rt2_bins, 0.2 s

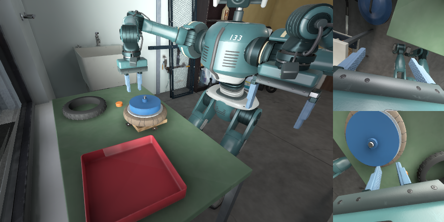R 459 -163 132, -1 0 -100, 97 -23 0, 37. L 328 320 195, -2 1 -100, -1 -100 -1, 110. Base. Camera 781 415 412, -57 -64 -52, -76 65 3

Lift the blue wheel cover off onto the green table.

0 123 159 137 127 128 74 170 128 128 128 128 128 128 0 128 128 128
